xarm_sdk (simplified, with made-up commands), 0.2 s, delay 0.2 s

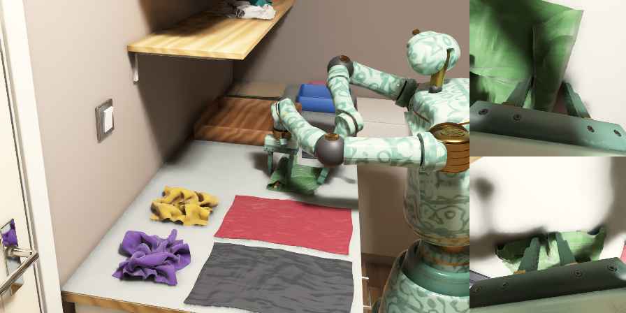R 442 20 20, 31 0 -95, 14 99 5, 30. L 586 6 23, 0 1 -100, 100 -10 0, 56. Base. Camera 466 1579 740, 16 -91 -39, -98 -19 3
right.set_servo_cartesian([442.2, 20.3, 20.3, 177.1, 18.0, 171.1])
right.set_gripper_position(230)
left.set_servo_cartesian([585.7, 6.4, 23.3, 179.8, -0.5, 84.4])
left.set_gripper_position(436)
base.move(0.0, 0.0, 0.0)

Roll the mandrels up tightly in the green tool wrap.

right.set_servo_cartesian([442.3, 17.0, 36.1, 177.8, 14.6, 171.8])
left.set_servo_cartesian([585.1, 8.0, 57.9, 179.8, -0.5, 84.4])
base.move(-0.1, 0.0, 0.0)
